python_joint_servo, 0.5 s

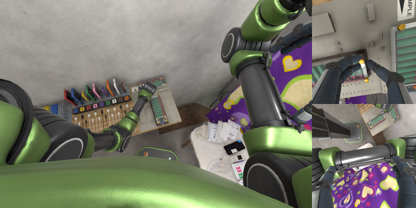R joints -3 76 130 -2 114 2, 271 -206 1622, 0 0 -100, 100 0 0, 126, tips 0 -75 146, 12 74 147, -12 74 147. L joints -14 7 77 -20 -47 -149, 557 131 906, 0 1 -100, 99 14 0, 12, tips 0 15 145, 12 -14 146, -12 -13 146. Torso joints 832. Base. Head 10 66. Camera 94 10 1814, 40 7 -91, 17 -99 0
right.servo_j([-0.056, 1.332, 2.262, -0.039, 1.992, 0.027])
right.gripper.move(0.126)
right.move_thumb(0.000, -0.075, 0.146)
right.move_index(0.012, 0.074, 0.147)
right.move_middle(-0.012, 0.074, 0.147)
left.servo_j([-0.245, 0.114, 1.348, -0.345, -0.828, -2.603])
left.gripper.move(0.012)
left.move_thumb(0.000, 0.015, 0.145)
left.move_index(0.012, -0.014, 0.146)
left.move_middle(-0.012, -0.013, 0.146)
torso.move(0.832)
base.move(0.000, 0.000, 0.000)
head.move(0.170, 1.149)

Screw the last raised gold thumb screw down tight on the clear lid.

right.servo_j([-0.056, 1.331, 2.261, -0.039, 1.993, 0.027])
left.servo_j([-0.330, 0.291, 1.131, -0.711, -1.490, -1.435])
left.gripper.move(0.015)
left.move_thumb(0.000, 0.017, 0.146)
left.move_index(0.012, -0.015, 0.147)
left.move_middle(-0.012, -0.015, 0.147)
head.move(0.168, 1.147)
